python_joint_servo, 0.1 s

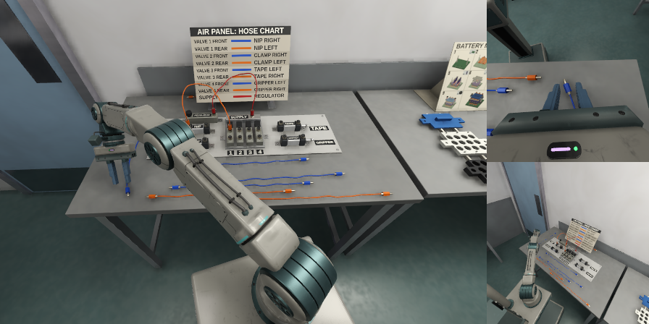R joints -29 69 10 40 17 101 44, 524 397 53, -63 10 -77, 17 98 -2, 30. Torso joints 499. Base. Camera -3 128 656, 61 -19 -77, -30 -96 0
arm.servo_j([-0.500, 1.200, 0.171, 0.702, 0.298, 1.757, 0.764])
arm.gripper.move(0.030)
torso.move(0.499)
base.move(0.000, 0.000, 0.000)

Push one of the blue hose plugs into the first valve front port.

arm.servo_j([-0.490, 1.243, 0.187, 0.682, 0.316, 1.787, 0.758])
